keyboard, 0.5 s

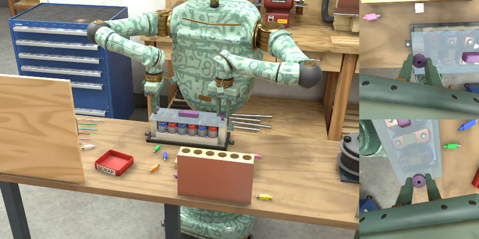R -104 790 1523, 0 100 0, -22 0 -98, 27. L 157 790 1465, 0 100 0, -89 0 46, 25. Base. Camera 917, -1 49 87, 100 1 0

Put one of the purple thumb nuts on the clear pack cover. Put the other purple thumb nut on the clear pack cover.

R> f5 x27 L> f6 w1 x25
